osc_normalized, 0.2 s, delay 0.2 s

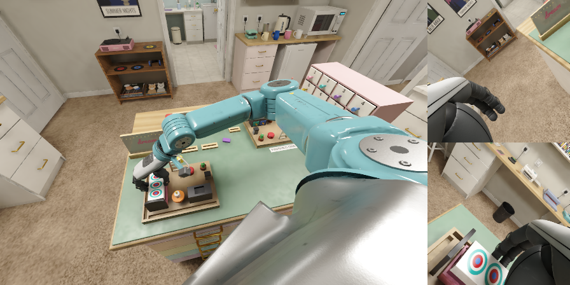R 425 -78 78, 1 0 -100, 50 87 0, 41, tips 15 18 124, 23 74 125, 6 74 125. L 418 299 196, 0 -1 -100, -94 35 -1, 60, tips 15 -9 125, 24 -84 125, 7 -84 125. Base. Head -42 47. Camera 124 -53 533, 51 -46 -73, -67 -74 0

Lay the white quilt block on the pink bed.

[0.004, 0.004, -0.021, 0.000, 0.000, 0.000, 0.45, 0.000, 0.000, 0.000, 0.000, 0.000, 0.000, 0.000, 0.000, 0.000, 0.000, 0.000, 0.000, 0.000, 0.000, 0.000, -0.24, 0.000, 0.000, 0.000, 0.000, 0.000, 0.000, 0.000, 0.000, 0.000, 0.000, 0.000, 0.000, 0.000, 0.000]
